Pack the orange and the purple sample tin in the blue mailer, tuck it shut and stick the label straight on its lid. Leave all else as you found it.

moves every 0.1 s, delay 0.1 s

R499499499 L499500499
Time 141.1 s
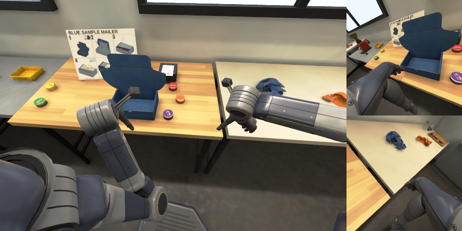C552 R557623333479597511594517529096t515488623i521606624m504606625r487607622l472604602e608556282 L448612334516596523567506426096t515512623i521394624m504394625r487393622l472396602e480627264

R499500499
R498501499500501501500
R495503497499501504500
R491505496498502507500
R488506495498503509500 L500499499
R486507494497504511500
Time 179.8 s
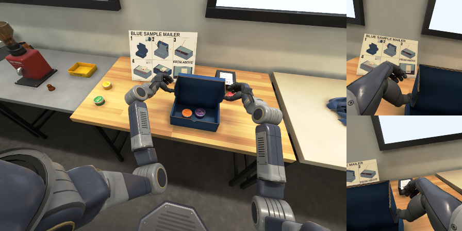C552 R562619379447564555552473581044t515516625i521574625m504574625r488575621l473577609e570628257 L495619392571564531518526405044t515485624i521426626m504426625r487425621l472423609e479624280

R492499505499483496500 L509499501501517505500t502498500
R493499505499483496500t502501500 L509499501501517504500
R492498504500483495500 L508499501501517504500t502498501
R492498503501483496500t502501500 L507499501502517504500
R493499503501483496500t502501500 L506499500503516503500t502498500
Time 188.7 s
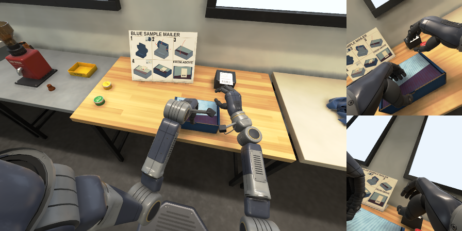C552 R546619375470546584508414550024t515527624i521565625m504567625r488568621l472570609e557634244 L519630354522597509476514404053t515488624i521419625m504421625r487418621l473417609e476629267

R476498510496516492500t500499500i500503500m500501500 L465482512505515505500t500488500i500512500m500512500r500512500l500512500
R476496510494515492500 L463488513505517506500t500490500i500507500m500505500r500511500l500505500
R478497510492514493500t500498500i500502500e507494525 L463493513504517506500t500498500i500505500m500503500r500505500l500504500
R479498509491513493500 L463495512504517505500t500498500
R481499508492513493500 L464495512505517505500i500502500m500501500r500501500
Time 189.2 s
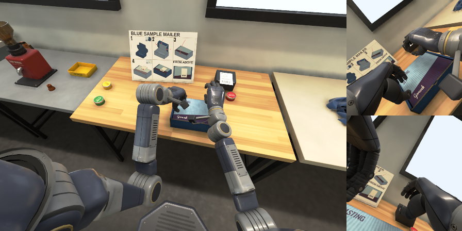C552 R535619381501556583511418556026t515526624i521567625m504568625r488568621l472570609e558631254 L501623361516598511448518417028t515475624i521432625m504432625r487433621l473430609e474627278

R484499506494510494500 L464494513505518506500t501489498i500506499m500503499
R490498504496507496500 L463495512505518506500t500498500i500502500m500501500
R496499502 L465495511505516505500t501492498i500504499m500503499e493488526
R499499500499501500500 L468496510504515505500t500504501i500497500m500499500
L476496508503512504500
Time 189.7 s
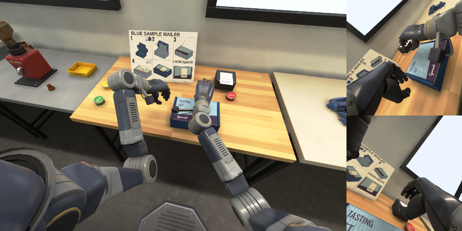C552 R529619383516562576512422561026t515526624i521567625m504568625r488568621l472570609e556629262 L481620368511598516423518439017t516468623i521437625m504435625r487433621l473431609e470621291

L483497505502508503500
L492498502501504502500
hold
hold
hold
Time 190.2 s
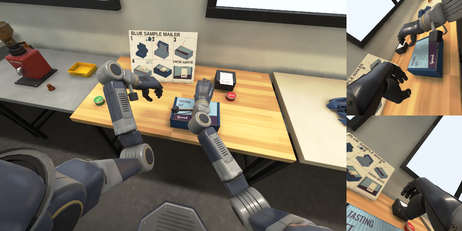C552 R529619383516563576513422562026t515526624i521567625m504568625r488568621l472570609e556629262 L475620370508598517416516448024t515473624i521434625m504434625r487433621l473431609e467620295

L500499499
R501499499
R502499498
hold
L501499498
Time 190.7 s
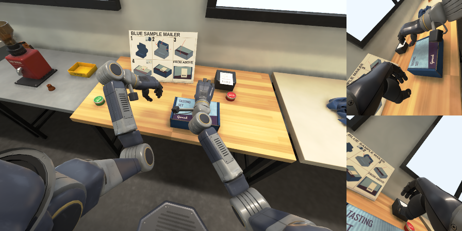C552 R530619383516563576513422562026t515526624i521567625m504568625r488568621l472570609e556629261 L475620370508598517416516448024t515473624i521434625m504434625r487433621l473431609e467620295

hold
hold
B502496500
B508488500
B516477501
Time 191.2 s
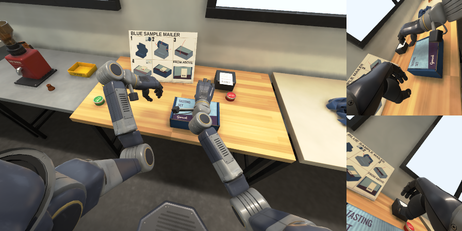C552 R530619383516563576512422561026t515526624i521567625m504568625r488568621l472570609e557629261 L475619370509598517416516448024t515473624i521434625m504434625r487433621l473431609e468620295

B525466501
B531458501
B534453501
B534452501
B533454501
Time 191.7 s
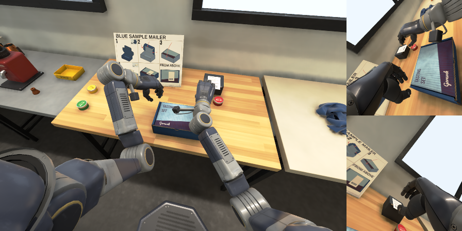C552 R530619383516563576513422562026t515526624i521567625m504568625r488568621l472570609e556629261 L475620370508598517416516448024t515473624i521434625m504434625r487433621l473431609e467620294

B529460502
B523468501
B516478501
B507490500
hold
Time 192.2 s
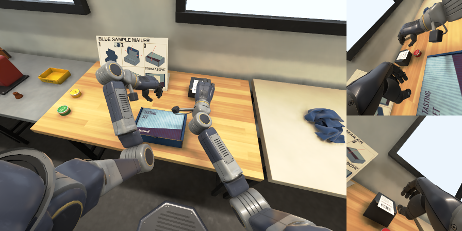C552 R529619382516563576513422562026t515526624i521567625m504568625r488568621l472570609e554629260 L474619369508598517416515448024t515473624i521434625m504434625r487433621l473431609e465620294

hold
hold
R502501501
hold
hold
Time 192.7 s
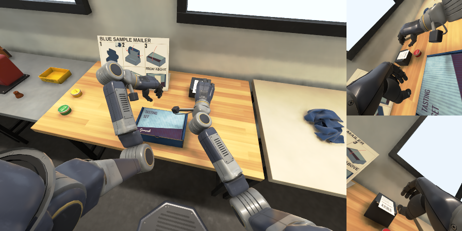C552 R530619383516563576513422562026t515526624i521567625m504568625r488568621l472570609e556629261 L475620370508598517416516448024t515473624i521434625m504434625r487433621l473431609e467620295

L500499499501500500500
hold
hold
R500508500
R500518502
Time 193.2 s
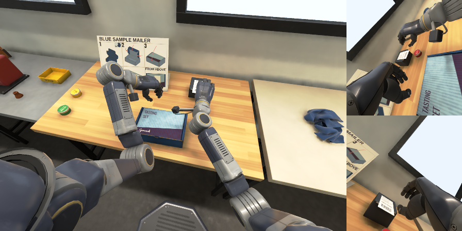C552 R530620383516563576513422561026t515526624i521567625m504568625r488568621l472570609e556629261 L475619370508598517416516448024t515473624i521434625m504434625r487433621l473431609e467620295

R500529503
R500535505
R501532511
R503524517t500499500i500501500r500499500l500499500
R504515518t500504500i500499500m500499500
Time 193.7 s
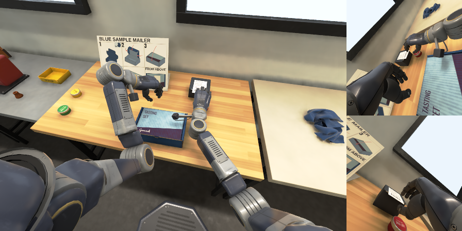C552 R530635388516563576513422561026t515526624i521567625m504568625r488568621l472570609e556629262 L475620370508598517416516448024t515473624i521434625m504434625r487433621l473431609e467620295

R504508516t500502500i500497500m500497500r500497500l500497500
R503503516t500502500i500499500m500499500r500498500
R504501517t500506499i500497500m500498500
R504500516t500501500i500499500m501500500
R504499513t500504499i500497499m500498499
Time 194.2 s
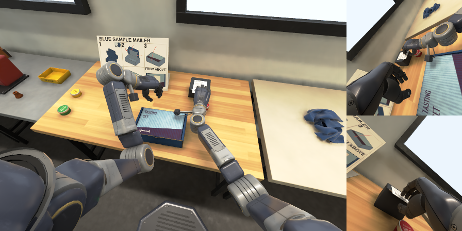C552 R532639398516563576513422562019t515531624i521565625m504566625r488566621l472567609e555624270 L475620370508598517416516448024t515473624i521434625m504434625r487433621l473431609e467620295

R502498507t500499500i500499500m500499500
Rt500503500i500498500m500499500
Rt501507499i500497500m500498500
Rt500499501i500498500m500498500r500497500l500497500
Rt499500501i500497500m500496500r500495500l500495500
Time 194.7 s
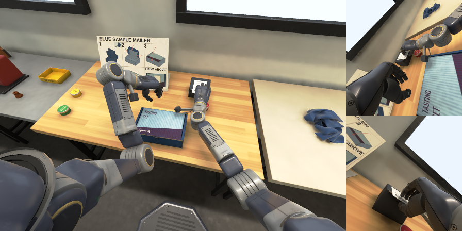C552 R532639401516563576513422562012t516536623i521561625m504563625r488565621l472567609e555622274 L475620370508598517416516448024t515473624i521434625m504434625r487433621l473431609e467620295

Rt499500501i500497500l500495500
Rt500503500i500497500m500496500r500495500l500495500
Rt500504500i500497500m500496500r500495500l500495500
Rt500503500i500497500m500496500r500495500l500495500
Rt500503500i500496500m500496500r500495500l500495500
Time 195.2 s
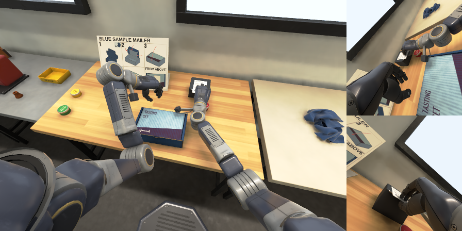C552 R532639401516563576513422562006t515536624i521557625m504558625r488557622l472558609e555622274 L475620370508598517416516448024t515473624i521434625m504434625r487433621l473431609e467620295

Rt500504500i500498500m500501500r500495500l500495500
Rt500503500i500501500r500496500
Rt500505498i500498499m500498499
R501499500t501508497i500496498m500497499r500498499
R500493499
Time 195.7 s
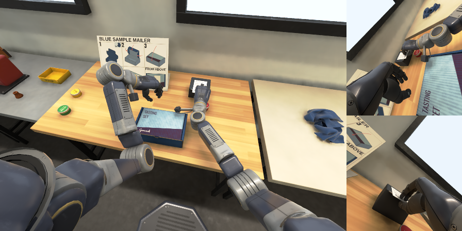C552 R532639401516563576512422561005t515537625i521557625m504557625r487553622l472553609e555622274 L475620370508598517416516448024t515473624i521434625m504434625r487433621l473431609e467620295

R499485497
R498473494i499497500m500498500r501498499e501501498
R496464492t500504499i499496500r500499500e501501498
R496462492t500505499i499496499
R497465493t500507498i500495498m500498499
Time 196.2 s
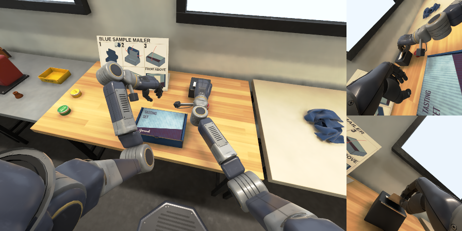C552 R531624398516563576513422562000t515542623i521554625m504555625r487551621l472553609e555623273 L475620370508598517416516448024t515473624i521434625m504434625r487433621l473431609e467620295

R498472495i500495498m500497499r500499500l501499500
R499481497
R500490498
R500496498r500499500
hold
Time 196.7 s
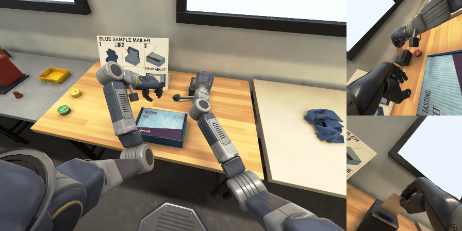C552 R530616397516563576513422562000t515542623i521554625m504555625r487550621l473552609e554623273 L475620370508598517416516448024t515473624i521434625m504434625r487433621l473431609e467620295

Rm500497498
Rr500499500
hold
hold
R500499499
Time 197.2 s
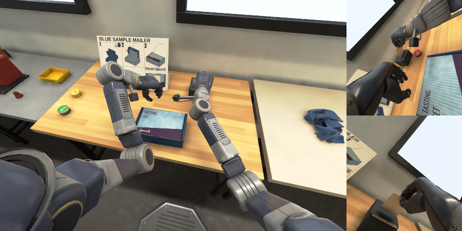C552 R530616397516563576513422562000t515542623i521554625m504554624r487549621l473552609e554623273 L475620370508598517416516448024t515473624i521434625m504434625r487433621l473431609e467620295

hold
hold
R494498492
R487497483501499500500
R479497473502499500500
R473495466502499500500
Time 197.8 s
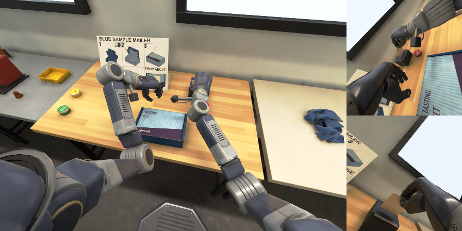C552 R527615392515562577512422561000t515542623i521554625m504554624r487549621l473552609e553625269 L475620370508598517416516448024t515473624i521434625m504434625r487433621l473431609e467620294

R469495462502499500500
R468495461502499500500
R468496461502499500500
R468497460502499500500
R468499460502499500500
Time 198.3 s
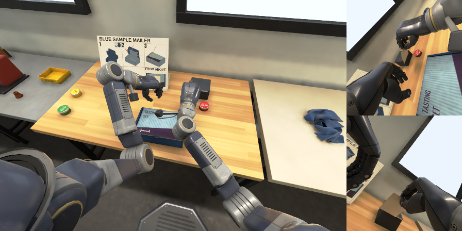C552 R510613372514559579511419558000t515542623i521554625m504554624r487549621l473552609e550630259 L475620370508598517416516448024t515473624i521434625m504434625r487433621l473431609e467620295

R468500460502499500500e497503491
R468501460502499500500
R470502463502499500500
R481501477t499506498i500494498m501497499r500499500 Le490503500
Le479506499
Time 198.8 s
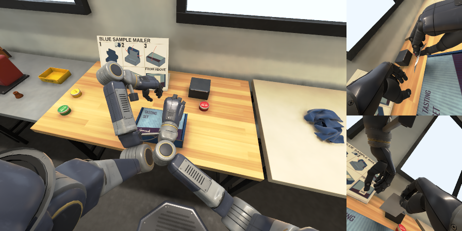C552 R493613351512556582510417555000t515542623i521554625m504554624r487549621l473552609e548631254 L475620370508598517416516448024t515473624i521434625m504434625r487433621l473431609e466620295

Le475507499
R501500500 Le476505499
Le476504499
Le476503499
Le477502499
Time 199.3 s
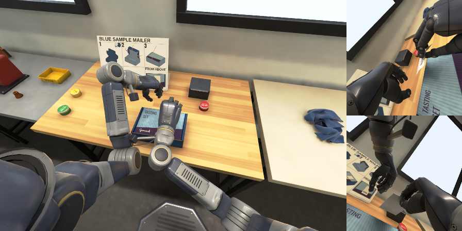C552 R493613351512556582510417555000t515542623i521553625m505554625r487548621l473552609e548631254 L475620370508598517416516448024t515473624i521434625m504434625r487433621l473431609e453623294

Le477500499
Ri499495498m500496498l500499500 Le477499500
Le476499500
Le476497500
Le476496500
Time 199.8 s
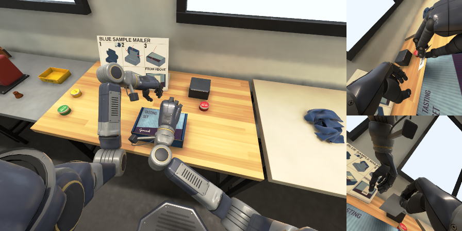C552 R493613351512556582510417555000t515542623i521553625m505554624r487548621l473551609e548631254 L475620370508598517416516448024t515473624i521434625m504434625r487433621l473431609e440623293

Le476495500
R498500495501500500500 Le478495501
R487501483 L501499497501503501500
R478505472502499500500 L501500494502506502500
R483514477 L501501492503509503500
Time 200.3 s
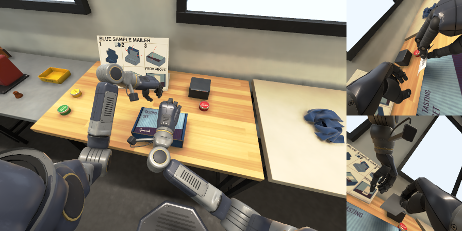C552 R490613348512556582510417555000t515542623i521553625m505554624r487548621l473551609e548631254 L475620370508598518415516449024t515473624i521434625m504434625r487433621l473431609e431621293

R493523487 L502502490503512504500
R498525492 L502503489504514505500
R499522491 L502503489504515505500
R499521490 L501502489504514505500
R499520490 L501502490503512504500
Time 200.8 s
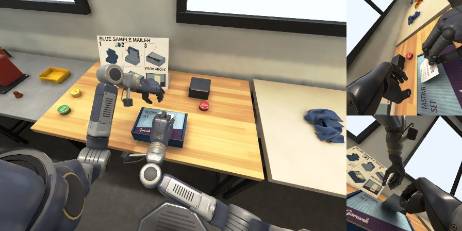C552 R485625339511554583510416554000t515542623i521553625m505554624r487548621l473551609e548633249 L475621365505597523404511474024t515473624i521434625m504434625r487433621l473431609e430621292

R500518491 L501502492502509503500
R500515492 L501501495501506502500
R500508495
R500502498
hold
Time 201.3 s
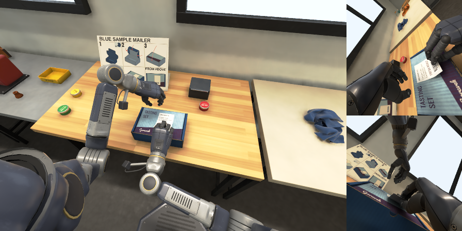C552 R485633336511554583510416553000t515542623i521553625m505554624r487548621l473551609e549633248 L475622362504597525401507486024t515473624i521434625m504434625r487433621l473431609e430621292

hold
Rt501506498m500496498 L507504496
L515511493
L523518490
L526521489
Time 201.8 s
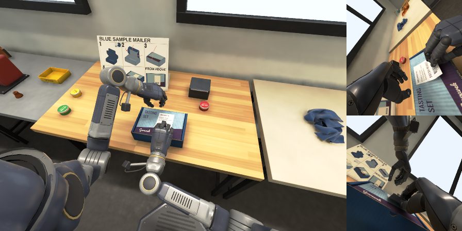C552 R485633336511554583510416554000t515541623i521553625m504553624r487548621l473551609e549633248 L480625361504597525401507485024t515473624i521434625m504434625r487433621l473431609e432623290

L523521489
L516520491501500500500
L508516494
Rt500505498i500496498m500497498 L503512497
Rt500502500i500499500m500499500 L501507499
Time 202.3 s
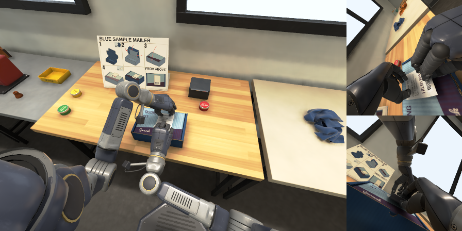C552 R485633336511554583510416554000t515541624i521553625m504553624r487548621l473551609e549633248 L488635357503597526401507486024t515473624i521434625m504434625r487433621l473431609e436627284

Rt500499500i500501500m500501500r500501500l500501500
Rt500498500i500502500m500503500r500503500l500503500
Rt500497500i500504500m500504500r500504500l500504500
Rt500495500i500505500m500505500r500505500l500505500
Rt500493500i500506500m500505500r500510500l500510500 Lt502500501
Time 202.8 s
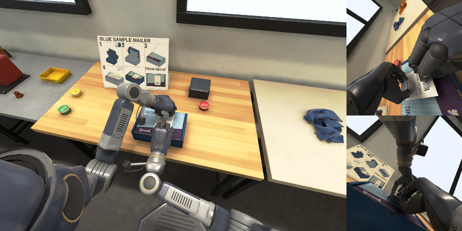C552 R485633337511554583510416554001t515539624i521555625m504556624r487551621l473554609e549633248 L488636358503596526401507485024t514473624i521434625m504434625r487433621l473431609e436627284

Rt500493500m500504500r500508500l499509500
Rt500494501i500503501m500502501r500507500l500506500
Rt500495501m500501501 Lt502500501
Rt500493500i500504500m500504500r500506500l500504500
R500499497496500501500m500504500l500504500
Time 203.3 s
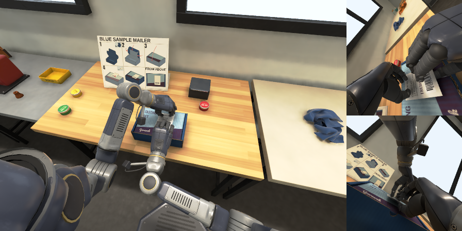C552 R485633337511554583510416554018t515529625i521562626m504562625r487562621l473564609e549633249 L488635358503596526401507485024t514473625i521434625m504434625r487433621l473431609e436627284

R499498494492500502500i500503500 Lt503500500
R498496489491500502500
R497495485491500501500
R497496484491499501500t500499500
R498497487491500502500t500502500 Lt500502501
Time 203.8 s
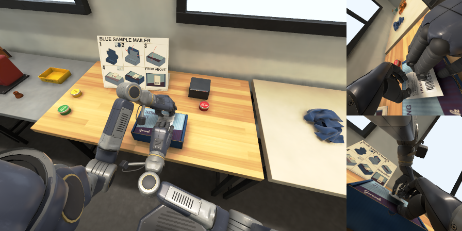C551 R484632333510566575511424565025t515525624i521565625m504565625r487566621l472568609e548633248 L488635358503596526401507485023t516471624i521434625m504434625r487433621l473431609e436627284

R499499492494500501500t500503500
Lt500502501
hold
Rt500501500 Lt500503501
hold
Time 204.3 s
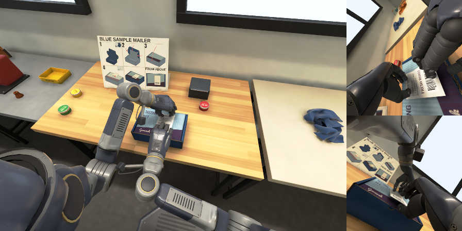C551 R483632329509571570512429570023t515528624i521565625m504565625r487566621l472568609e548633248 L488635358503596526401507485023t516471624i521434625m504434625r487433621l473431609e436627284

hold
R501499501 Lt499503500
hold
R501500501 Lt499504501
hold
hold
